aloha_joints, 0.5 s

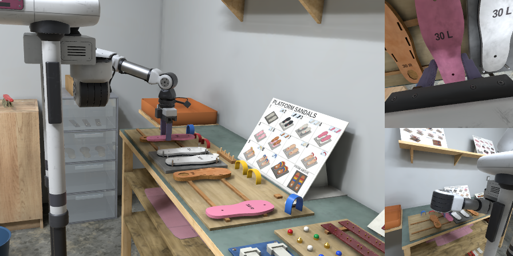R joints -92 105 95 133 83 77 -41, 557 159 69, 0 0 -100, 4 -100 0, 52. Torso joints 652. Base. Camera 50 -1341 508, 37 90 -25, 93 -37 6
[-1.611, 1.828, 1.657, 2.313, 1.440, 1.335, -0.715, 0.48, 0.652, 0.000, 0.000, 0.000]

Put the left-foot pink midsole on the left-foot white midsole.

[-1.373, 1.845, 1.630, 2.370, 1.421, 1.336, -1.009, 0.46, 0.653, 0.000, 0.000, 0.000]
